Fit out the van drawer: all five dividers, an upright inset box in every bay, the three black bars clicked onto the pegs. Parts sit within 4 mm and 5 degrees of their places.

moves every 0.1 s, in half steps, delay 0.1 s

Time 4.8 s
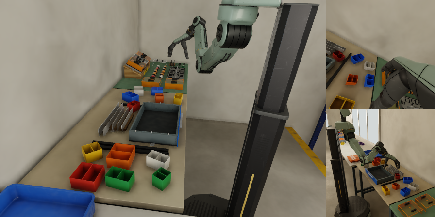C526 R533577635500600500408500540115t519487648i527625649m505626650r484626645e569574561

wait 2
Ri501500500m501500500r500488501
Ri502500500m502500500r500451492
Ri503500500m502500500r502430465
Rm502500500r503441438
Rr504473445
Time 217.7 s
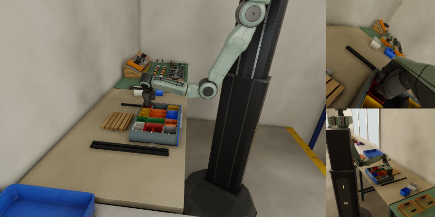C526 R483647567503600507509493599000t519547648i531564649m508564650r487551567e568597522

Rt500499500i500501500m500501500
hold
Rt500499500i500501500m500501500
Rt500499500i500501500m500501500
Rt500497500i500503500m500503500
Rt500497500i500503500m500503500
Rm500503500
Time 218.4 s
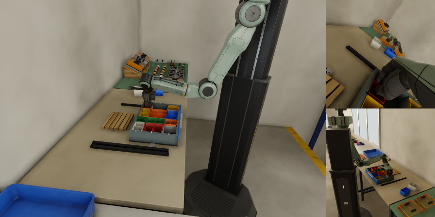C526 R483647567503600507509493599004t519543649i531567650m508566649r487551567e568597522

R500500500t501500500m500503500
R500496500t500501500m500503501
R500478500m499504501
R498456505
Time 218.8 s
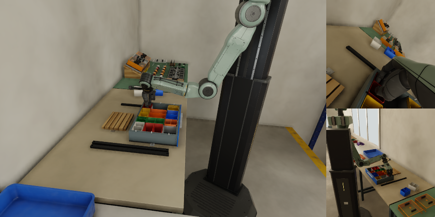C526 R483646567503600507509493599007t519543649i531569650m508569650r487551567e568597522

R488444521t500499500i500501500m500501500r500498505
R476446545501498502500m501500500r500499506
R462466573499498504500t501499500r500499506
R452488596499498504500m501500500r500499507
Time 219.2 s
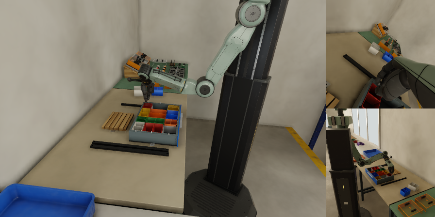C526 R479635574502600507508493599009t519542649i531570650m507571650r487550572e564595524

R451500607500496506500
R456500609501496510500r500499504
R463500609500494513500
R467500610500492517500r500500501
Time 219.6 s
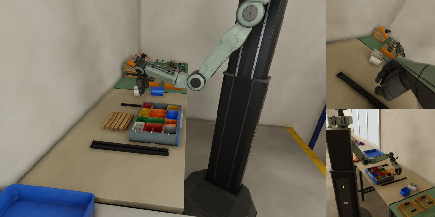C526 R468635597497600506506494600009t520542649i531570650m508571650r487549579e555590533

R472500612500492519500r500500501
R475502615500490519500
R480502616499488522500
R486502615499488526500
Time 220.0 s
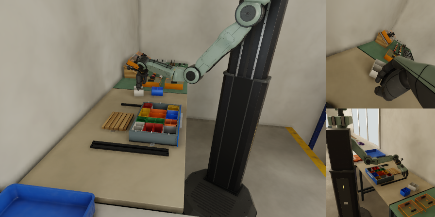C526 R462635622484599504499496600009t520542649i531570650m508571650r487549580e551584545

R491504618499488528500
R496506614499488526500
R500510594497490522500
R502512565498492518500
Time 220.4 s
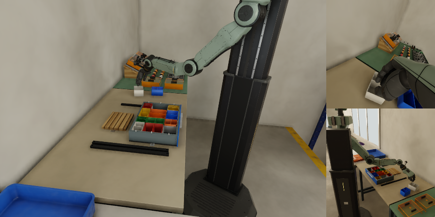C526 R459636647466594500491497600009t520542649i531570650m508571650r487549580e551578560

R503510537500496513500
R500504517
R499502504501500504500
R500502500
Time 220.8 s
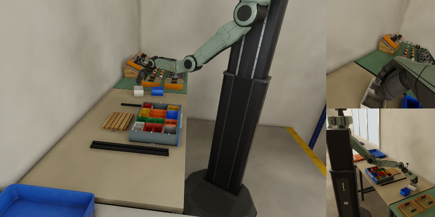C526 R459637654460591498488497599009t520542649i531570650m508571650r487549580e551573567

hold
hold
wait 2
R500500500
R500512500
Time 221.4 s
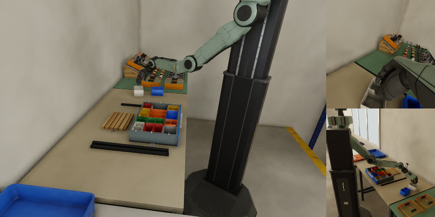C526 R459637654459591498488497599009t520542649i531570650m508571650r487549580e551574567

R502534499
R501546497497500499500
R500544500
R500534500
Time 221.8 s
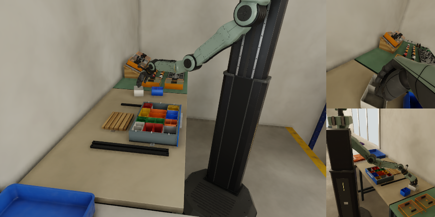C526 R459644654459591497488498599009t520542649i531570650m508571650r487549580e550572568

R502526499
R500514500
hold
hold
